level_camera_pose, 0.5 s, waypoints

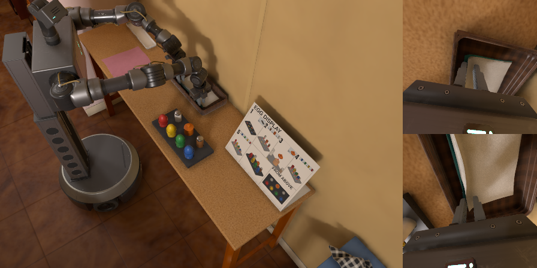R 11 1451 1244, 7 100 4, 82 -8 57, 16. L -106 1451 1411, 6 100 5, 82 -8 57, 16. Camera 1486, 1 82 58, 100 -1 0
R503863561507600504582492557016 L473863603506600505582492557016

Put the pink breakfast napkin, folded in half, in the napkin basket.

R502850561502600501582498557026 L473850602502600502582497557026
